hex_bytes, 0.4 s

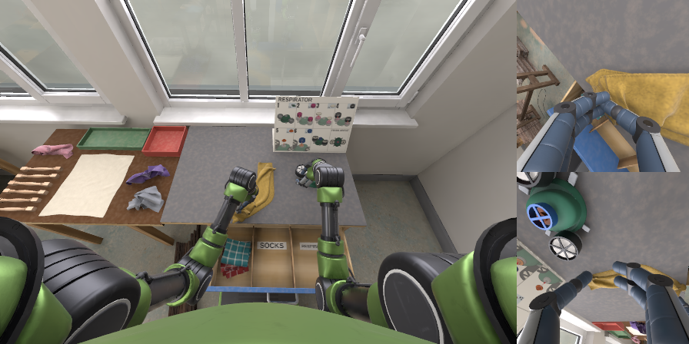R 195 709 427, -27 93 25, -37 14 -92, 29, tips 0 -24 145, 12 22 147, -12 23 147. L -86 792 309, -37 89 -27, 73 46 52, 0, tips 0 5 143, 12 1 144, -12 -3 146. Base. Head 0 57. Camera 1601, 0 84 54, 100 0 0

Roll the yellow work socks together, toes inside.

800800800800800800C3B8008008008008008008008008008008927EA9DA8097FAFFF800800800800800800800800800800800800800800
